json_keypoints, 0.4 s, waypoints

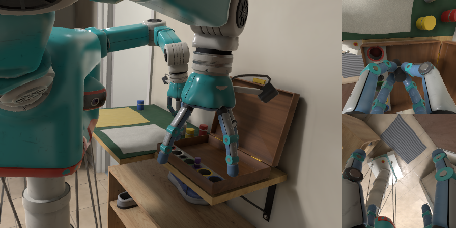R 342 -332 240, -1 -1 -100, -90 -43 1, 126, tips 0 -73 123, 72 0 123, 0 72 123, -72 0 123. L 399 185 139, 18 13 -97, 32 93 18, 14, tips 0 14 123, 14 0 123, 0 -13 123, -13 0 123. Base. Camera 226 -760 427, 14 95 -29, 99 -12 8
{"right": {"points": [343.1, -331.0, 359.7, 408.1, -300.1, 239.0, 276.5, -363.6, 240.4], "thumb": [0.0, -72.6, 123.2], "index": [72.4, 0.0, 123.3], "middle": [0.0, 72.4, 123.3], "ring": [-72.4, 0.0, 123.3]}, "left": {"points": [377.1, 169.6, 256.4, 404.4, 200.9, 142.6, 393.8, 169.6, 136.4], "thumb": [0.0, 14.0, 122.5], "index": [13.8, 0.0, 123.0], "middle": [0.0, -13.1, 123.2], "ring": [-13.1, 0.0, 122.6]}, "base": [0.0, 0.0, 0.000]}

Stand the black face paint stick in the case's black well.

{"right": {"points": [343.2, -331.2, 359.5, 408.0, -300.3, 238.8, 276.5, -363.8, 240.3]}, "left": {"points": [378.2, 81.5, 235.8, 402.7, 105.9, 120.5, 396.3, 87.3, 116.9], "thumb": [0.0, 7.8, 118.9], "index": [2.9, 1.0, 117.2], "middle": [1.0, -2.1, 117.2], "ring": [-4.0, 1.0, 118.6]}}
